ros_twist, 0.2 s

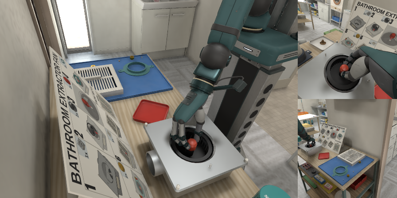R 566 317 82, -4 40 -92, 100 0 -5, 20, tips 12 28 124, 22 64 125, 4 63 124. Base. Camera 837 544 496, -38 -67 -64, -89 45 5

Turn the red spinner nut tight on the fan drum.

twist: {linear: {x: 0.001, y: -0.008, z: 0.000}, angular: {x: 0.91, y: 0.22, z: -1.00}}
gripper: {position: 0.005}
thumb: {thumb_x: 0.008, thumb_y: 0.000, thumb_z: 0.000}
index: {index_x: 0.000, index_y: 0.000, index_z: 0.000}
middle: {middle_x: 0.000, middle_y: 0.000, middle_z: 0.000}
cmd_vel: {linear: {x: 0.000, y: 0.000}, angular: {z: 0.00}}
